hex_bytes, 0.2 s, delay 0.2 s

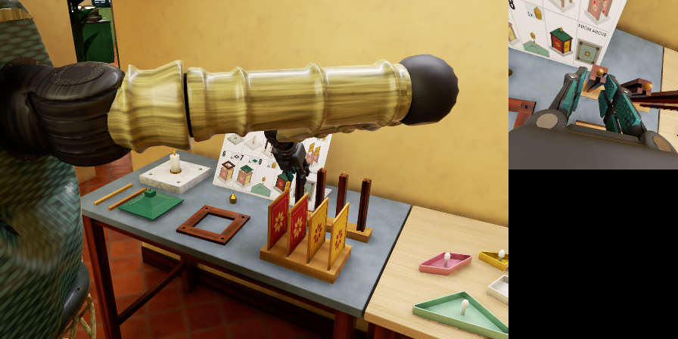R 140 542 1184, 30 80 52, 87 -1 -49, 32. Base. Camera 718, 0 41 91, 100 0 0

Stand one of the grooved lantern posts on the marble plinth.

7F87FC808800800800BD3800800800
